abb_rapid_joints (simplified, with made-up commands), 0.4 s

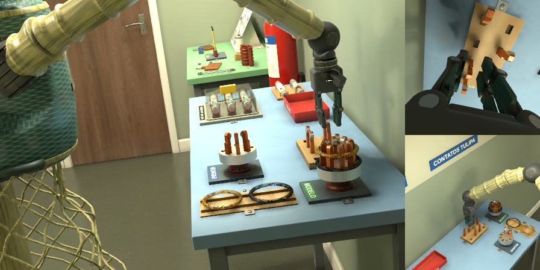R joints 121 21 19 74 -33 -53 111, 907 -317 983, 0 1 -100, -99 13 0, 28. Torso joints 703. Base. Camera 371 -1821 1493, 11 95 -31, 98 -16 -13
MoveAbsJ [121.0,20.8,18.8,74.0,-33.4,-53.5,111.0], v10, fine, tool0;
g_MoveTo 28.2;
Set_torso [703.4];
Set_base [0.0,0.0,0.0];

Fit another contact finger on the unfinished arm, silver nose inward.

MoveAbsJ [119.6,20.5,18.5,73.9,-33.2,-52.2,110.8], v60, fine, tool0;
g_MoveTo 0.2;
Set_base [0.1,0.0,0.0];
